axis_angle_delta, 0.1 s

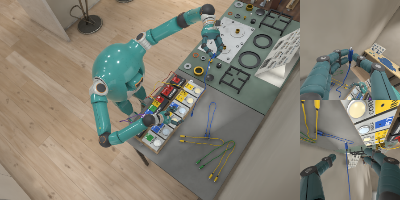R 544 -44 154, 31 73 -61, -92 40 1, 69, tips 0 -44 145, 12 43 147, -12 43 147. L 629 139 621, 64 -75 -20, -69 -66 30, 6, tips 0 13 145, 12 -10 146, -12 -10 146. Base. Camera 920 -509 1475, -39 30 -87, 77 62 -13

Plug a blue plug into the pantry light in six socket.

right position: 2.1 3.1 -0.6; rotation: 0.35 -0.37 -0.86 6.3; gripper: 7.0; thumb: 0.0 0.0 0.0; index: 0.0 0.0 0.0; middle: 0.0 0.0 0.0
left position: 0.2 -1.0 3.7; rotation: 0.31 -0.94 -0.14 15.4; gripper: 0.0; thumb: 0.0 -1.5 -0.7; index: 0.0 1.3 -0.6; middle: 0.0 1.3 -0.6
base: 0.0 0.0 0.0
